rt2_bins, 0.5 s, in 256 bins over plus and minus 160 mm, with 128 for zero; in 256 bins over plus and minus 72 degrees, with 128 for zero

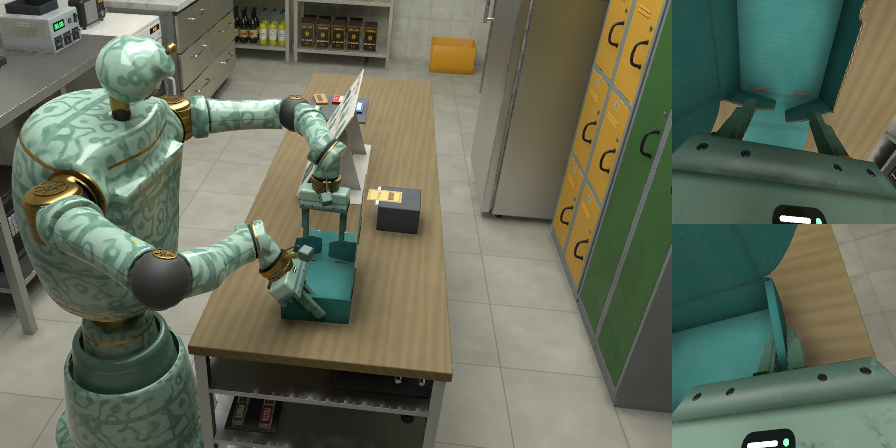R 557 -103 32, 66 8 -75, 11 -99 -1, 10. L 513 121 73, 1 -7 -100, -100 -2 -1, 76. Base. Camera 776 -1086 858, -16 84 -52, 98 21 4

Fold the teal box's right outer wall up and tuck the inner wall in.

0 128 128 120 126 126 128 196 128 128 128 128 128 128 79 128 128 128
